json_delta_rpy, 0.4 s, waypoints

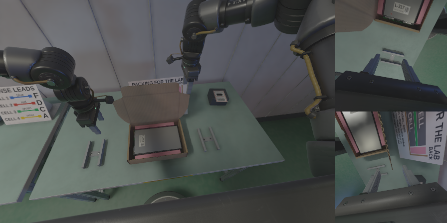R 587 -164 305, 0 0 -100, 100 1 0, 60. L 462 249 237, 2 4 -100, -100 -1 -2, 60. Camera 125 -9 705, 62 -8 -78, -13 -99 0

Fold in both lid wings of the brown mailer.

{"right": {"position": {"x": 0.5, "y": -0.6, "z": -0.2}}, "left": {"position": {"x": 75.8, "y": -10.0, "z": 59.4}, "rotation": {"roll": -1.2, "pitch": 1.2, "yaw": 0.2}}}
